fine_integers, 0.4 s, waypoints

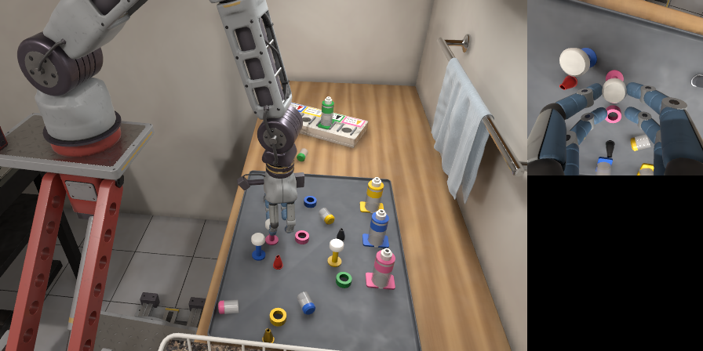R 123 -482 63, 0 0 -100, 95 31 0, 28, tips 19 -22 147, 18 22 147, -18 21 146, -18 -19 147. Base. Camera -582 -596 739, 78 17 -60, 20 -98 -1
12333,-48159,6324,18398,25455,36,2815,1858,-2244,14656,1842,2171,14709,-1842,2074,14627,-1842,-1900,14665,0,0,0

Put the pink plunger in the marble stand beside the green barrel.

12333,-48162,6313,18398,25454,34,2881,1858,-2372,14628,1842,2122,14674,-1842,1441,14627,-1842,-1109,14668,-20,-4,0
